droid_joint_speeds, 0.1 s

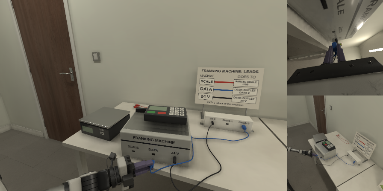R joints -80 61 127 113 2 26 -137, 636 -156 36, 35 -94 2, 1 2 100, 13. Torso joints 624. Base. Camera 212 -151 455, 96 3 -30, 2 -100 -2

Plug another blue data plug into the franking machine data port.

[0.10, 0.04, -0.11, -0.06, -0.03, 0.01, -0.04, 1.00, 0.000, 0.000, 0.000, 0.00]
